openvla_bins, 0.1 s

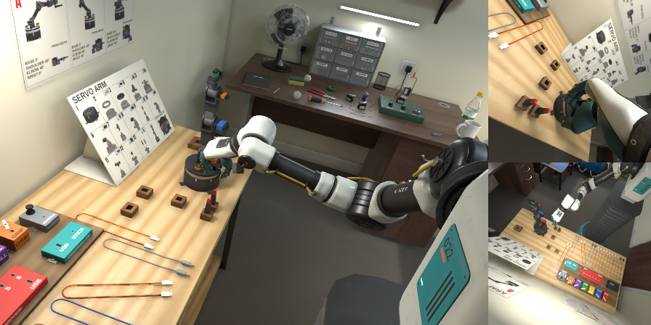R -80 26 1057, -7 60 80, -94 -30 14, 30, tips 15 24 124, 24 69 125, 7 69 125, -10 41 66, -22 39 59. Base. Camera 758, 17 -82 -55

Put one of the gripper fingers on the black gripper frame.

127 135 132 128 127 128 81 128 128 128 128 128 128 128 128 128 128 128 128 128 128 128 128 128 128
